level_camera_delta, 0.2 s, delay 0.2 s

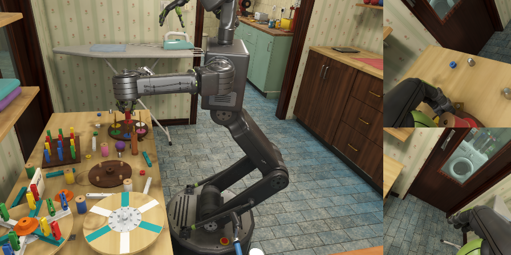R -93 231 1549, 0 100 0, -100 0 6, 96, tips 15 -12 123, 21 106 124, 4 106 125, -13 107 122, -28 104 102. L -277 580 1183, 0 100 1, 97 1 -24, 22, tips 15 -29 124, 23 -66 125, 6 -66 126, -10 -43 56, -22 -42 51. Base. Camera 1437, 3 49 87, 100 -5 0

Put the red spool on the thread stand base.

R500500500500500500500 L500515500500500500499t500501500i500499500m500499500r500500500l500500500 B500500500
